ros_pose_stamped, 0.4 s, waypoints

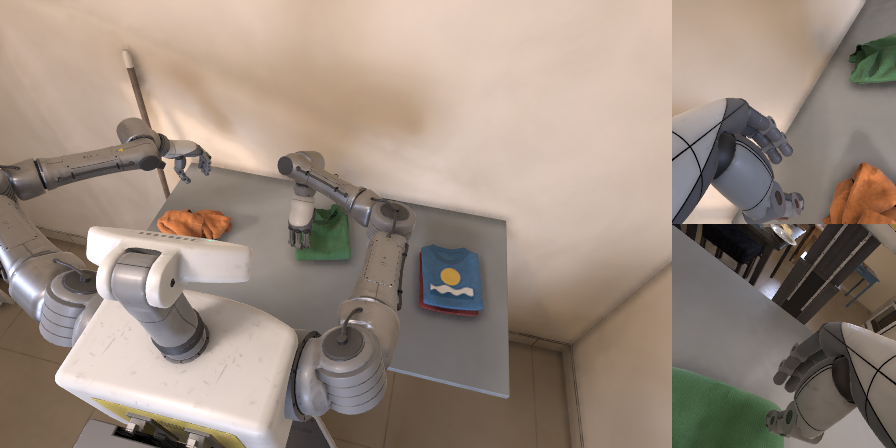R 578 -13 92, 0 0 -100, -100 1 0, 29, tips 15 28 134, 25 73 135, 7 74 135, -11 74 131. L 659 355 198, 1 -1 -100, -83 56 -1, 42, tips 14 -21 134, 25 -80 135, 7 -80 135, -12 -80 131. Base. Camera -122 -253 1104, 60 13 -79, 22 -97 1
right_pose: {position: {x: 0.5775, y: -0.0127, z: 0.0919}, orientation: {x: -0.704, y: 0.710, z: -0.001, w: 0.000}}
right_gripper: {position: 0.0293}
right_thumb: {thumb_x: 0.0148, thumb_y: 0.0278, thumb_z: 0.1343}
right_index: {index_x: 0.0247, index_y: 0.0730, index_z: 0.1353}
right_middle: {middle_x: 0.0066, middle_y: 0.0735, middle_z: 0.1351}
right_ring: {ring_x: -0.0115, ring_y: 0.0737, ring_z: 0.1314}
left_pose: {position: {x: 0.6586, y: 0.3553, z: 0.1984}, orientation: {x: -0.472, y: 0.882, z: -0.004, w: 0.001}}
left_gripper: {position: 0.0423}
left_thumb: {thumb_x: 0.0138, thumb_y: -0.0213, thumb_z: 0.1339}
left_index: {index_x: 0.0248, index_y: -0.0797, index_z: 0.1350}
left_middle: {middle_x: 0.0068, middle_y: -0.0799, middle_z: 0.1352}
left_ring: {ring_x: -0.0116, ring_y: -0.0804, ring_z: 0.1314}
base: {forward: 0.0000, left: 0.0000, turn_left: 0.000}

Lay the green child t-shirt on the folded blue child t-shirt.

right_pose: {position: {x: 0.5630, y: -0.0013, z: 0.0681}, orientation: {x: -0.782, y: 0.623, z: -0.006, w: 0.008}}
right_gripper: {position: 0.0292}
right_thumb: {thumb_x: 0.0146, thumb_y: 0.0275, thumb_z: 0.1342}
right_index: {index_x: 0.0247, index_y: 0.0726, index_z: 0.1353}
right_middle: {middle_x: 0.0067, middle_y: 0.0734, middle_z: 0.1352}
right_ring: {ring_x: -0.0115, ring_y: 0.0736, ring_z: 0.1314}
left_pose: {position: {x: 0.6565, y: 0.3814, z: 0.2028}, orientation: {x: -0.463, y: 0.886, z: -0.002, w: 0.001}}
left_gripper: {position: 0.0425}
left_thumb: {thumb_x: 0.0141, thumb_y: -0.0214, thumb_z: 0.1340}
left_index: {index_x: 0.0248, index_y: -0.0793, index_z: 0.1349}
left_middle: {middle_x: 0.0068, middle_y: -0.0795, middle_z: 0.1352}
left_ring: {ring_x: -0.0116, ring_y: -0.0800, ring_z: 0.1313}
base: {forward: 0.0002, left: 0.0000, turn_left: 0.000}
